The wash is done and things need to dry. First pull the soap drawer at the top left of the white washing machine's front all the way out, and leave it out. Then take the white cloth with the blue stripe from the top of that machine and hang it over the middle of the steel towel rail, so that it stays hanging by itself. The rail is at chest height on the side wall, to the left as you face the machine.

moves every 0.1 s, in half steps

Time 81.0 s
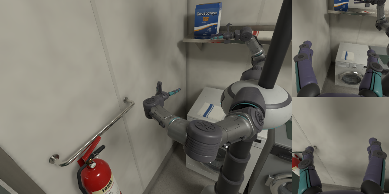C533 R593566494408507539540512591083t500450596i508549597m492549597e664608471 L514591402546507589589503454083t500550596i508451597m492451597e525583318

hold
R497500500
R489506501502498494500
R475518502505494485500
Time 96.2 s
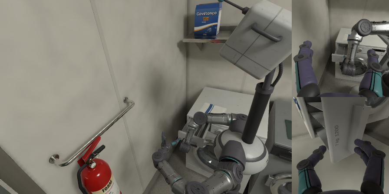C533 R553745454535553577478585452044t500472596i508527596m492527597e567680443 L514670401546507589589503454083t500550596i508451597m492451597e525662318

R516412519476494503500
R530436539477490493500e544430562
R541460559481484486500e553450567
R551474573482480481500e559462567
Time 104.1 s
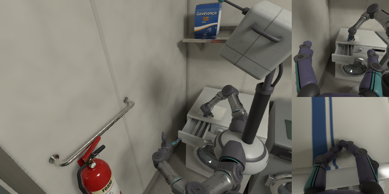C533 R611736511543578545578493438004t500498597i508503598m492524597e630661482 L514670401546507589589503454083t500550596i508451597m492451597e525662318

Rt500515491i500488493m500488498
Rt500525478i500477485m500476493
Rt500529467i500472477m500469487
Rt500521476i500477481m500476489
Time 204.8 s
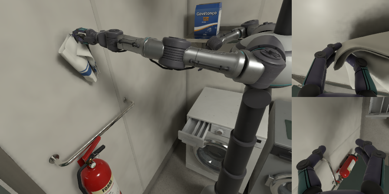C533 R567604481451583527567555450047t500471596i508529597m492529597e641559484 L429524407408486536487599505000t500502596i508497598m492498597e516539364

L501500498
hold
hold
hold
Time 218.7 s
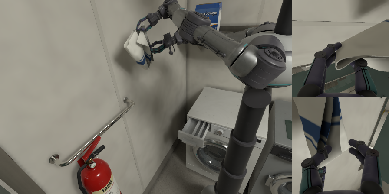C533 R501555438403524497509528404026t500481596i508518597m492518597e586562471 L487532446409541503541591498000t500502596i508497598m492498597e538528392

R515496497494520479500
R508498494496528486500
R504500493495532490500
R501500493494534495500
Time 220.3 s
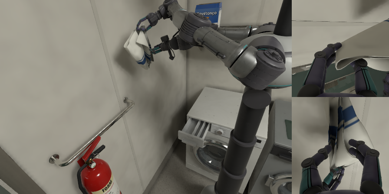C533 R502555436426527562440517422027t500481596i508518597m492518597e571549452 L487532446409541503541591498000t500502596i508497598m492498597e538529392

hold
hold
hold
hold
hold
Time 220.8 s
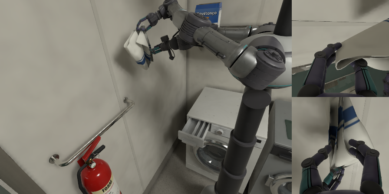C533 R502555436426527562440517422027t500481596i508518597m492518597e571549452 L487532446409541503541591498000t500502596i508497598m492498597e538529392

R496500499e498488496
R491502498e497484492
R486502498e495488488
R482502503498500499500e495492488
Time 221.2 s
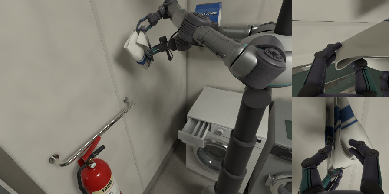C533 R500556436427527562440517422027t500481596i508518597m492518597e570546450 L487532446409541503541591498000t500502596i508497598m492498597e538529392

R482502506e498496493
R485504508e497494492
R488504508e498496496
R492502506e498494496
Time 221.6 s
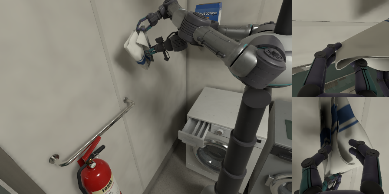C533 R497556438427528562440517422027t500481596i508518597m492518597e570545449 L487531446409541503541591498000t500502596i508497598m492498597e538529392

Re500492497
hold
hold
hold
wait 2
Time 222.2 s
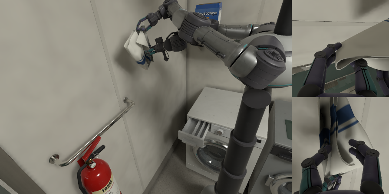C533 R496557438427528562440517422027t500481596i508518597m492518597e570544449 L487532446409541503541591498000t500502596i508497598m492498597e538529392

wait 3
Rt500502500i500497500m500498500
Rt500505500i500494500m500495500
Rt500505500
Rt500505500i500494500m500495500
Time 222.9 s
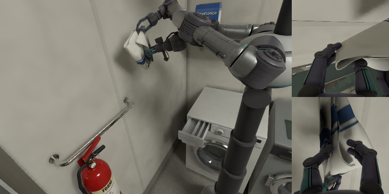C533 R496557438427528562440517422019t500484596i508514597m492515597e570544449 L487532446409541503541591498000t500502596i508497598m492498597e538529392

Rt500505500i500494500m500495500
Rt500505500i500494500m500495500
Rt500505500i500494500m500495500
Rt500505500i500494500m500495500
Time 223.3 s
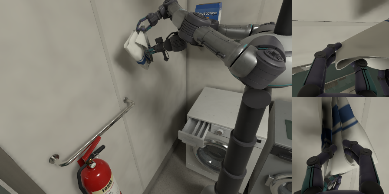C533 R496557438427528562440517422008t500490596i508508597m492510597e570544449 L487532446409541503541591498000t500502596i508497598m492498597e538529392

Rt500505500i500494500m500495500
Rt500505500i500494500m500495500
Rt500505500i500493499m500495500
Rt500506500m500494500
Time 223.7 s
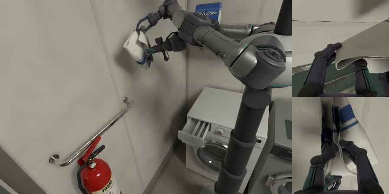C533 R496557438427528562440517422000t500493597i508503598m492505597e570544449 L487532446409541503541591498000t500502596i508497598m492498597e538529392

Rt500507499m500494499
Rt500503499m500492499
Rt500514493i500487494m500489495
Rt500526481i500477486m500479487
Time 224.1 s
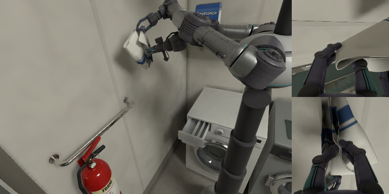C533 R496557438427528562440517422000t500494598i508503598m492503598e570544449 L487532446409541503541591498000t500502596i508497598m492498597e538529392

Rt500534468i500470477m500472478
Rt500534466i500470475m500472477
Rt500533467i500471476m500473478
hold
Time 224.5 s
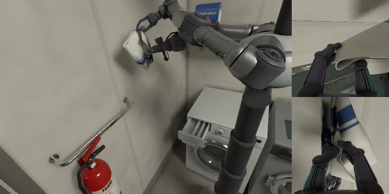C533 R496557438427528562440517422000t500496597i508500598m492501597e570544449 L487532446409541503541591498000t500502596i508497598m492498597e538529392

Rt500532468e500490497
R500500500500502503500
hold
R500500503e501488498
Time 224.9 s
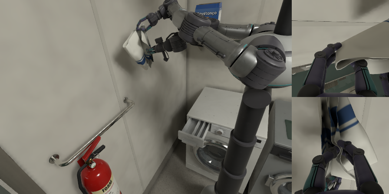C533 R496557438427527562440516422000t500496597i508500598m492501597e570543448 L487532446409541503541591498000t500502596i508497598m492498597e538529392

R500498506e503484500
R500498506e501486498
R500500506
R500498503
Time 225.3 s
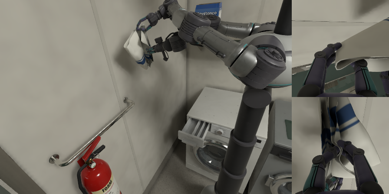C533 R496557440427527563439516422000t500496597i508500598m492501597e570540448 L487532446409541503541591498000t500502596i508497598m492498597e538529392

R500498503e501492498
hold
hold
hold
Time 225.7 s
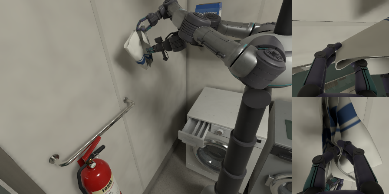C533 R496557440427527563439516422000t500496597i508500598m492501597e571539448 L487532446409541503541591498000t500502596i508497598m492498597e538529392

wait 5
R501500498
R505504497
R510510495500498500500e503492503
R517520493498496499500e506486505
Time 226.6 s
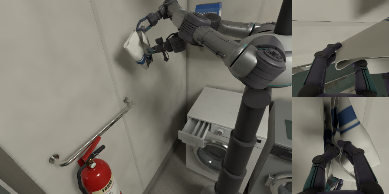C533 R497558439426527562440516422000t500496597i508500598m492501597e571538448 L487532446409541503541591498000t500502596i508497598m492498597e538529392

R525528490498496499500e508484507
R529538488500494497500e506490508
R535550488500492497500
R536560489498490496500
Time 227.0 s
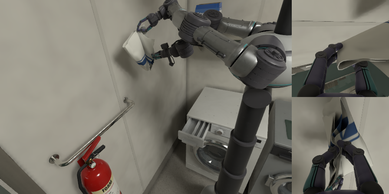C533 R503565437424527559444517419000t500496597i508500598m492501597e572536451 L488532446409541503541591497000t500504597i508499598m492499597e537529392

R536572489497488495500e504510514 Lt500467467
R535574493497488497500e501512508 Li500526478
R530572499497488497500e499516507
R526572501497488497500e497510500
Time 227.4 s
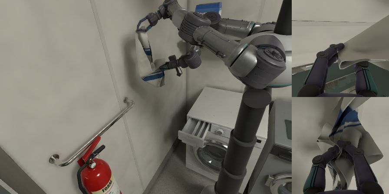C533 R510581436420531551452517414000t500496597i508500598m492501597e573539453 L487532446409541503541591498000t500505597i508501597m492501596e538529392

R520570504497488497500e494504489
R515566505498488496500e490506484
R510564506500490497500e491518489
R508556507498492499500
